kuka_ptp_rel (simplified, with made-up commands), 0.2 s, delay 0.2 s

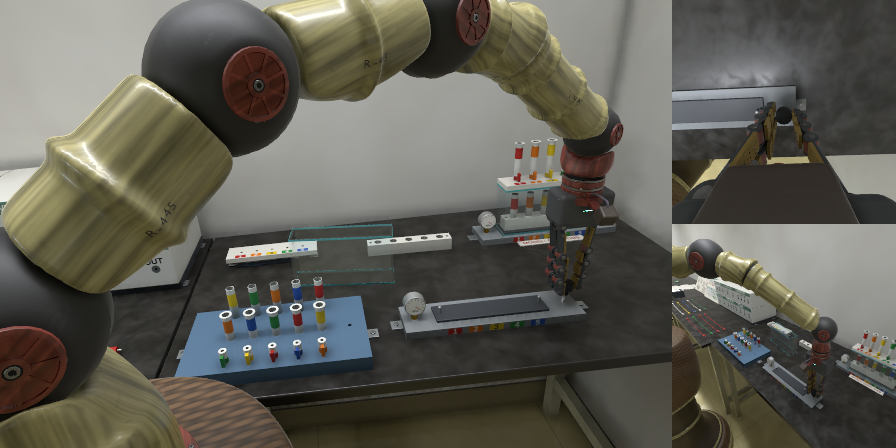R joints 73 55 18 49 0 57 -57, 256 -750 867, 0 1 -100, -29 -96 -1, 25. Torso joints 254. Base. Camera -278 -142 1352, 86 -28 -43, -35 -93 -9

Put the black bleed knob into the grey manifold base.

PTP_REL {A1 0.01, A2 0.15, A3 0.17, A4 0.05, A5 0.01, A6 -0.38, A7 -0.02}
GRIP(15.5)
